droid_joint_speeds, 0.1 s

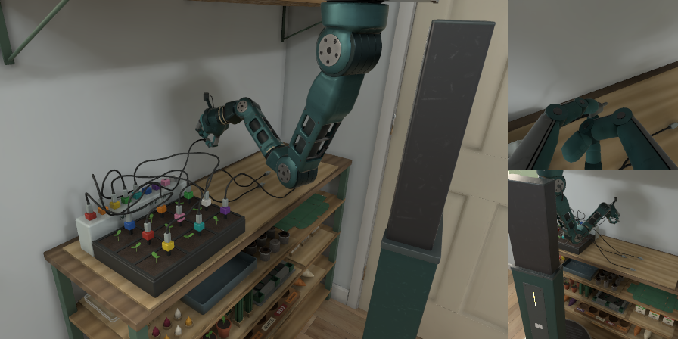R joints 28 15 107 36 -59 104, 596 -225 1064, 61 -41 -68, -74 -59 -32, 14, tips 0 -1 150, -19 -11 99, -20 11 153. Torso joints 774. Base. Camera -101 779 1476, 41 -82 -41, -89 -46 3

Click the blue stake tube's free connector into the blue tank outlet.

[-0.03, -0.07, 0.48, 0.41, 0.03, 0.10, 0.91, 0.000, 0.000, 0.000, 0.000, 0.000, 0.000, 0.000, 0.000, 0.000, 0.000, 0.000, 0.000, 0.00]
